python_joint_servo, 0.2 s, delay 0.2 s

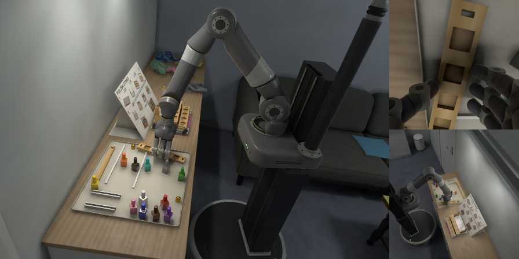R joints 21 39 5 123 -11 18 -93, 491 -120 820, 5 1 -100, 23 97 2, 45, tips 0 -35 176, 30 33 178, 0 33 178, -30 33 178. Torso joints 797. Base. Camera 558 920 1687, -16 -81 -57, -99 10 13
arm.servo_j([0.366, 0.687, 0.087, 2.140, -0.190, 0.318, -1.617])
arm.gripper.move(0.045)
arm.move_thumb(0.000, -0.035, 0.176)
arm.move_index(0.030, 0.033, 0.178)
arm.move_middle(0.000, 0.033, 0.178)
arm.move_ring(-0.030, 0.033, 0.178)
torso.move(0.797)
base.move(0.000, 0.000, 0.000)

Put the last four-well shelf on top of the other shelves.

arm.servo_j([0.354, 0.689, 0.089, 2.141, -0.186, 0.315, -1.606])
arm.gripper.move(0.047)
arm.move_thumb(0.000, -0.037, 0.176)
arm.move_middle(0.000, 0.034, 0.179)
